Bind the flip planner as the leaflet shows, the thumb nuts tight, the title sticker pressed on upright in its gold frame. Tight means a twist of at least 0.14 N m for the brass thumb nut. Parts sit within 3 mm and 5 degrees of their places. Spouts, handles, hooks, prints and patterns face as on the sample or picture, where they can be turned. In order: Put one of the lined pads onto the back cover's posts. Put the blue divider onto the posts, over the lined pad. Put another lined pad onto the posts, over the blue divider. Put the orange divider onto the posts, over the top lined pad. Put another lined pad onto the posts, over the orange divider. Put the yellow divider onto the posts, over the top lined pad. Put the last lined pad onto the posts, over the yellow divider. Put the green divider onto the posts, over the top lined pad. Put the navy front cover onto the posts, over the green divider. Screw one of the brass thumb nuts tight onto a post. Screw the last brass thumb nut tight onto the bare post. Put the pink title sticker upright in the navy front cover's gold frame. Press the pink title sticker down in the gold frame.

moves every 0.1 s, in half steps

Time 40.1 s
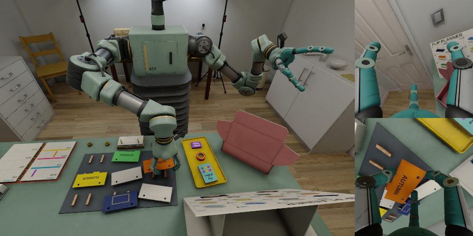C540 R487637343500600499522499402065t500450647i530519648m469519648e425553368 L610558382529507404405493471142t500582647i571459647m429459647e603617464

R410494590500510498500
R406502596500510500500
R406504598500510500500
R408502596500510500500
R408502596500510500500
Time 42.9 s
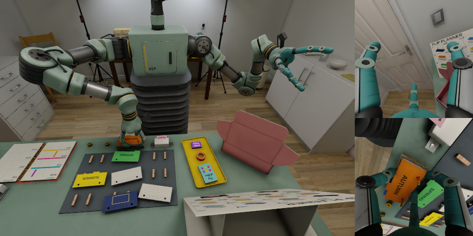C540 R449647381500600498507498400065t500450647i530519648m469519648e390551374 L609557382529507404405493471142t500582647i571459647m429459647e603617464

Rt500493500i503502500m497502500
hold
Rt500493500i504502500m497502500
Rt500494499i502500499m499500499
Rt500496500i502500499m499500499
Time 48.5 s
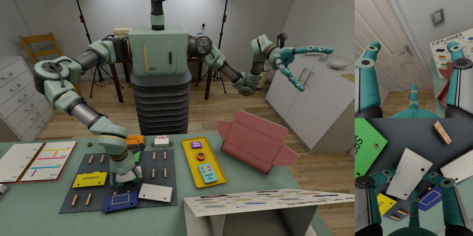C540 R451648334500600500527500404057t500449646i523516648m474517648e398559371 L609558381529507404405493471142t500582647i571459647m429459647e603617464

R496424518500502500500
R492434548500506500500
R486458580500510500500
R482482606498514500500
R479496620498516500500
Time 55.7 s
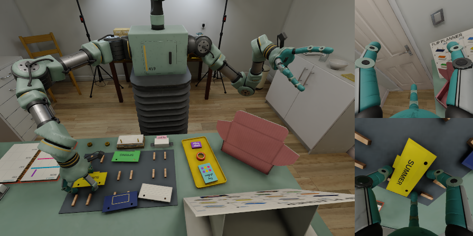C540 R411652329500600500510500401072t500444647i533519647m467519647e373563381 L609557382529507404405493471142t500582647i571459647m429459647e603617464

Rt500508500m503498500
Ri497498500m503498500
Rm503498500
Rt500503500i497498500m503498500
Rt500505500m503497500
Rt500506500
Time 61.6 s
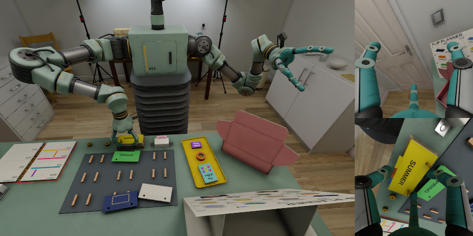C540 R441645380501600498507498400076t500440646i534520647m466520647e378553379 L609557382529507404405493471142t500582647i571459647m429459647e603617464

R510450478500502500500
R524448456500504500500
R540462430500506500500
R552480412500508500500
R558494402500510500500
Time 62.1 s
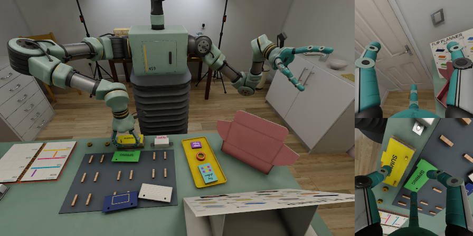C540 R447636369501600498504498400076t500440646i534520647m466520647e384545377 L609557382529507405405493471142t500582647i571459647m429459647e603617464

R560498400500510500500
R560500400500510500500
R560500400498508498500
R558504400498508498500
R558506400500508500500
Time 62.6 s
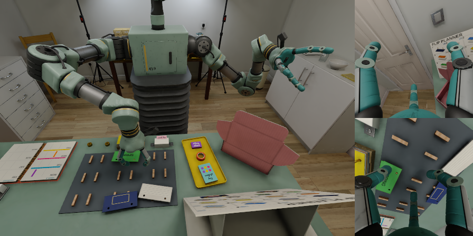C540 R461637345501600498497498400076t500440646i534520647m466520647e401549371 L610558382529507405405493471142t500582647i571459647m429459647e603617464

R558510400500510500500
R558512400500510500500
R554514404500510500500
R548512414500508500500
R536508434500506500500
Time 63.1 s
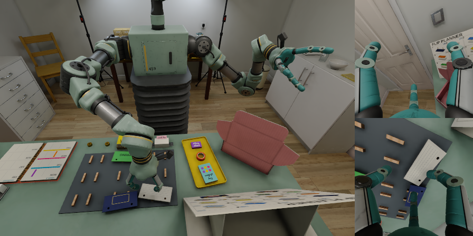C540 R474640323500600501490501401076t500440646i534520647m466520647e424559367 L610558381529507405405493471142t500582647i571459647m429459647e603617464

R524504454
R510502476498502500500
R502500492
hold
hold
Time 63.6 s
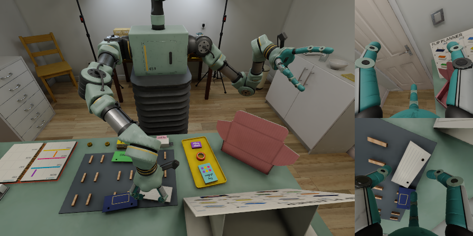C540 R478641316500600500488500401076t500440646i534520647m466520647e432564368 L609557382529507404405493471142t500582647i571459647m429459647e603617464

hold
R498510502
R498524502500502500500
R498536502
R496538502
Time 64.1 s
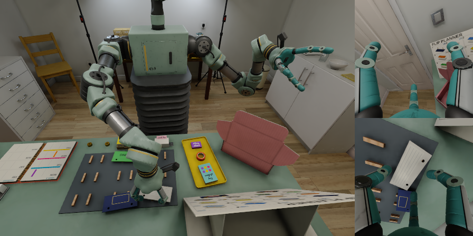C540 R478645316500600500487500401076t500440646i534520647m466520647e433566368 L610558382529507404405493471142t500582647i571459647m429459647e603617464

R496536502500502498500
R496528504
R498516504
R498504504498500500500
hold
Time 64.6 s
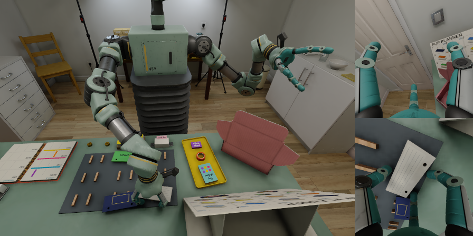C540 R478651316500600500486500401076t500440646i534520647m466520647e434571368 L609557382529507404405493471142t500582647i571459647m429459647e603617464

hold
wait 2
Rt500509500i493496500m507496500
Ri494496500
Ri494496500m507496500
Rt500504500i494496500m507496500
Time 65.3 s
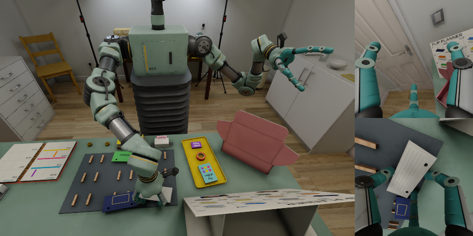C540 R478651316500600500486500401064t500447646i529517647m471517647e434571368 L609558382529507404405493471142t500582647i571459647m429459647e603617464

Rt500506500i494496500
Rt500508500i494496500m506496500
Rt500510500i494495500m506494499
Rt500511500i493494499m507493498
Rt500512500i492492497m508491496
R498498502t500513499i492491496m508490496
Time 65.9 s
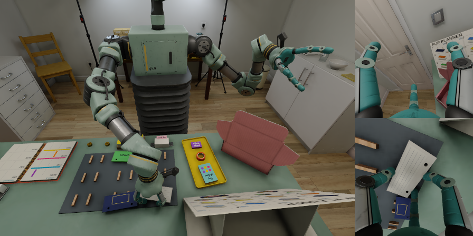C540 R478651316500600500486500401058t500448647i525515648m475516648e434571368 L609557382529507404405493471142t500582647i571459647m429459647e603617464

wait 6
R498496504
hold
hold
hold
R498478504
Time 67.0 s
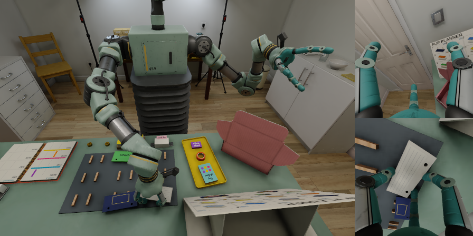C540 R478651316500600500486500401057t500448647i524515648m475515647e434571368 L610558382529507404405493471142t500582647i571459647m429459647e603617464

R496458504
R494432508
R488422520500498500500
R474432546500496500500e442434496
R456456574502494500500e416438500
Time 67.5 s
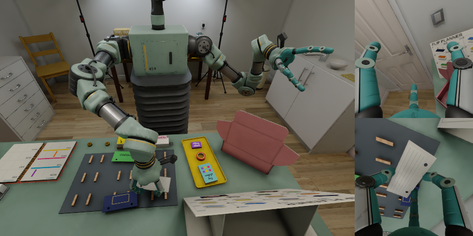C540 R475637321500600499488499401057t500448647i524515648m475515647e427560367 L610558382529507404405493471142t500582647i571459647m429459647e603617464

R442482598502492500500e400446506
R436496610502490500500
R432500616502488500500
R434502616502488500500
R434502616502490500500
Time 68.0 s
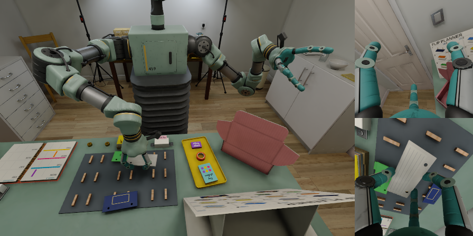C540 R461637346500600500496500400057t500448647i524515648m475515647e403549370 L609557382529507404405493471142t500582647i571459647m429459647e603617464

R434502616502490500500
R434502616502490500500
R434502616502488500500
R436502610502490500500
R442502602502490498500
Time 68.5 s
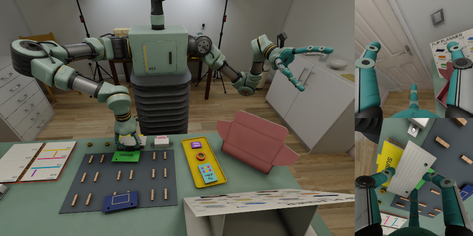C540 R447638371500600500504500400057t500448647i524515648m475515647e386546377 L609557382529507404405493471142t500582647i571459647m429459647e603617464

R456506578
R470510552500496500500
R484510526
R494504510502498502500
hold
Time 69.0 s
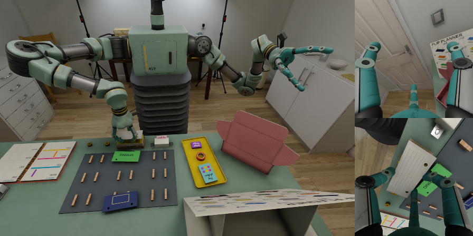C540 R442639380500600501507501400057t500448647i524515648m475515647e379547380 L609557382529507404405493471142t500582647i571459647m429459647e603617464

hold
R498498502
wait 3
R498500500
hold
hold
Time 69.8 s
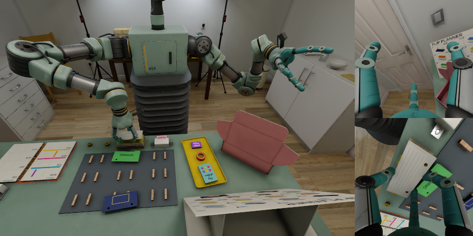C540 R442640380500600501507501400057t500448647i524515648m475515647e379547379 L609557382529507404405493471142t500582647i571459647m429459647e603617464

hold
R498502502498500498500
R496506500
R496512502
R498514500
R498518502
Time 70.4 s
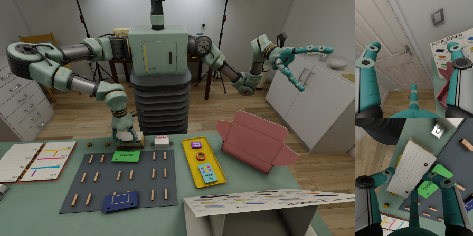C540 R441642380501600500507500400057t500448647i524515648m475515647e379549379 L609557382529507404405493471142t500582647i571459647m429459647e603617464

R498520500
R498516502
hold
hold
hold
Rt500489500i507504500m493504500
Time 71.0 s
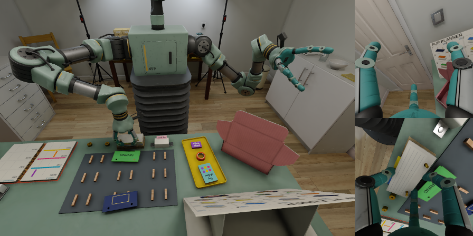C540 R441645380501600500507500400057t500448647i524515648m475515647e379552379 L609557382529507404405493471142t500582647i571459647m429459647e603617464

Rt500484498
Rt500484498
Rt500493499i507504500m493504500
Rt500503501i505502500m496502500
Rt500507501i503501499m498501499
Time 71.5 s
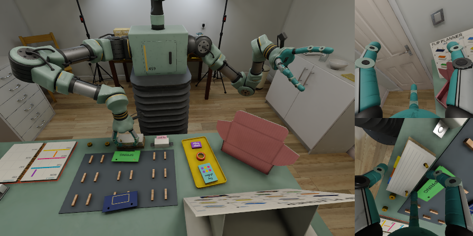C540 R441645380501600500507500400081t500433646i533520648m466520647e379552379 L609557382529507404405493471142t500582647i571459647m429459647e603617464

Rt500506501
Rt500504500
hold
hold
R498482500
R498466494
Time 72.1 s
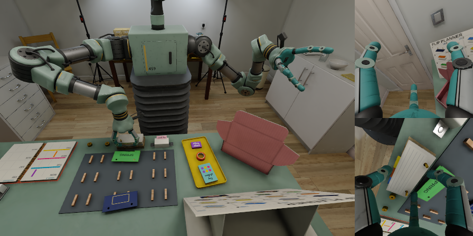C540 R441644380501600500507500400076t500440647i534520647m466520647e379551379 L609557382529507404405493471142t500582647i571459647m429459647e603617464

R500460466500504500500
R500468438500506500500
R498488412500510502500
R498508406500510502500
R496516420500510500500
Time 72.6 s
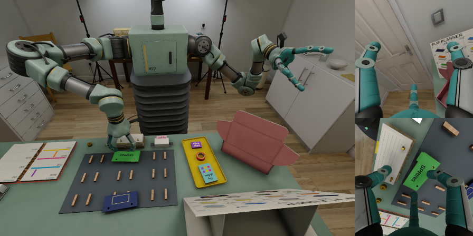C540 R441640366500600501502501400076t500440647i534520647m466520647e380548379 L609557382529507404405493471142t500582647i571459647m429459647e603617464

R498514444498506500500
R498504472
R498500490
R498498500
hold
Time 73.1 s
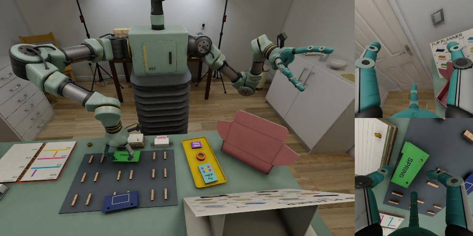C540 R441641358500600500499500400076t500440647i534520647m466520647e382550378 L609557382529507404405493471142t500582647i571459647m429459647e603617464

hold
R498512502t500499500
R498526502
R498538504
R498538502
